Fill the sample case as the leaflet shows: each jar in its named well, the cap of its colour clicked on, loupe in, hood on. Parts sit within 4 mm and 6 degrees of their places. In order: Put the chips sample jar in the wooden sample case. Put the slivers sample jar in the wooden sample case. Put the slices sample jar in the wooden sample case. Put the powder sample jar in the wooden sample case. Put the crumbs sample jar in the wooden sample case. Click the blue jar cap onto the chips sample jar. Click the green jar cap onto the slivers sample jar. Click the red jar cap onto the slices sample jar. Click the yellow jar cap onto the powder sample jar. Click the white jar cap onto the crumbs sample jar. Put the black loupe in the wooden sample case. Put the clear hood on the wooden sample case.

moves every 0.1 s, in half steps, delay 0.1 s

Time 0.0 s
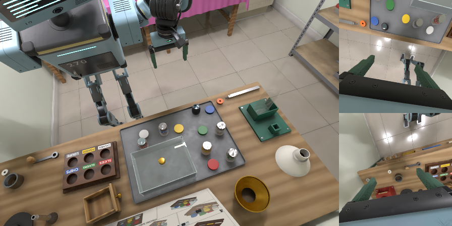C558 R312626328499600500596501528110e259582383 L491625386500600499404500472110e512579461

hold
B500501500
B501503501
B502506502
B503509504
B504512505
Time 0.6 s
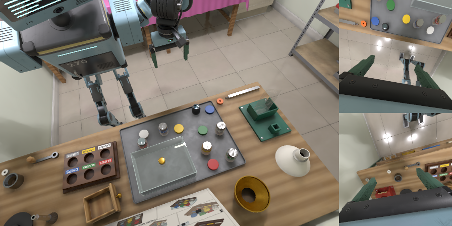C558 R313627328499600500596501528110e261582383 L493625386501600499404500472110e514579461

B506515506
B507518507
B507521508
B508523509
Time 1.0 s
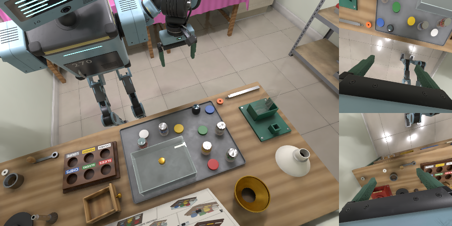C558 R322626327499600500595501530110e269582380 L501625388501600499405500470110e520579463

B509526509
B509528510
B510530511
B511532513
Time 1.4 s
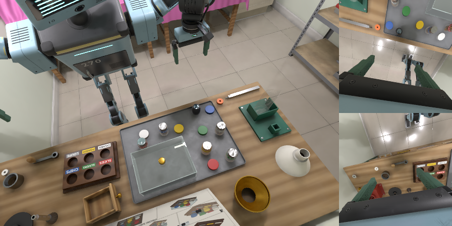C558 R337627325499600500595501532110e282582377 L514625391501600499406500467110e531579466

B512534513
B512535514
B512536514
B513538514
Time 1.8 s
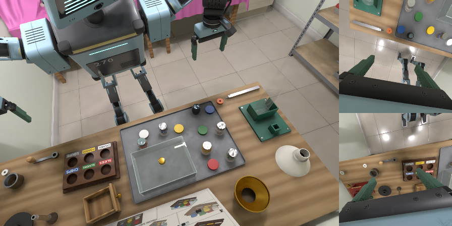C558 R358626323499600500593501536110e301582373 L532625395500600499407500464110e546579472

B513539514
B513540515
B513540516
B514540516
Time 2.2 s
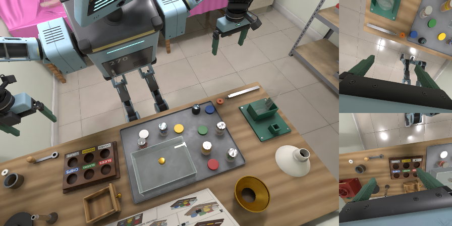C558 R381626321499600500592501540110e322582369 L552625402500600499409500460110e563579479

B514540515
B514540515
B513539515
B513538515
